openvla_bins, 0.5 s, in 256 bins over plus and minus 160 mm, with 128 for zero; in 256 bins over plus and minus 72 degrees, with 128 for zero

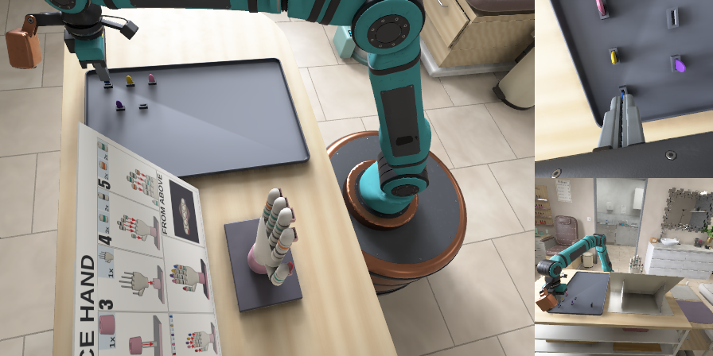R -369 -235 808, -13 46 88, 22 88 -43, 1. Camera 692, 12 -46 -88

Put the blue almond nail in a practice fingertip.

163 127 66 126 135 141 0
